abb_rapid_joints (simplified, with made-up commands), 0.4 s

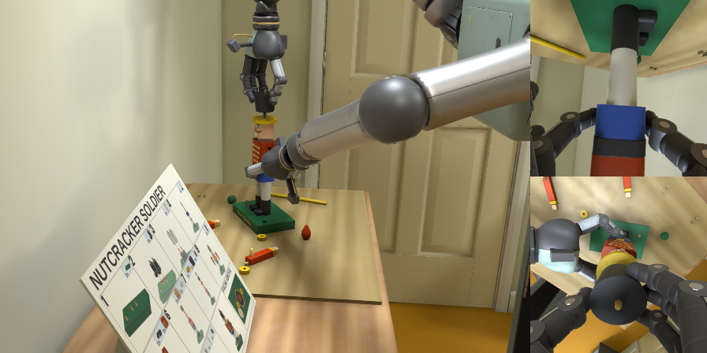R joints 134 28 -129 99 -69 35 -150, 549 -200 313, 0 0 -100, 56 -83 0, 41, tips 0 -30 144, 23 16 147, 0 28 146, -23 17 146. L joints 79 18 -110 95 -5 -11 -9, 546 -196 129, 29 -82 -50, 95 32 1, 33, tips 0 27 144, 23 -79 145, 0 -23 146, -23 -79 145. Torso joints 776. Base. Camera 668 1179 590, -8 -94 -32, -100 8 2
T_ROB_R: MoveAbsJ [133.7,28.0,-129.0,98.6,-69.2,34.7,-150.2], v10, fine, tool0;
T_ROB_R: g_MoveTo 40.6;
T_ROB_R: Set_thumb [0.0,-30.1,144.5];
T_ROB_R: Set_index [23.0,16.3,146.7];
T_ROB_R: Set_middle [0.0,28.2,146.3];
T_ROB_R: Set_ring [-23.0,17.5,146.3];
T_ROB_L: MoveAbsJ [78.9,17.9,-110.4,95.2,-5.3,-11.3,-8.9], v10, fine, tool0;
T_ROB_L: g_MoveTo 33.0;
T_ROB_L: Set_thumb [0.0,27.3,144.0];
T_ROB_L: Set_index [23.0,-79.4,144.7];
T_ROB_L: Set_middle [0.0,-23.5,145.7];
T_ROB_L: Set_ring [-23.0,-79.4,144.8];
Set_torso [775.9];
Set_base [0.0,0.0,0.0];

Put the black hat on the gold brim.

T_ROB_R: MoveAbsJ [132.6,28.5,-129.0,99.2,-68.3,33.1,-149.5], v30, fine, tool0;
T_ROB_R: g_MoveTo 25.6;
T_ROB_R: Set_thumb [0.0,-9.5,138.5];
T_ROB_R: Set_index [23.0,5.7,143.3];
T_ROB_R: Set_middle [0.0,15.4,143.2];
T_ROB_R: Set_ring [-23.0,6.3,142.5];
T_ROB_L: g_MoveTo 18.5;
T_ROB_L: Set_thumb [0.0,-1.1,132.3];
T_ROB_L: Set_middle [0.0,18.0,122.9];
T_ROB_L: Set_ring [-23.0,-79.3,144.7];
Set_base [0.1,0.1,0.0];
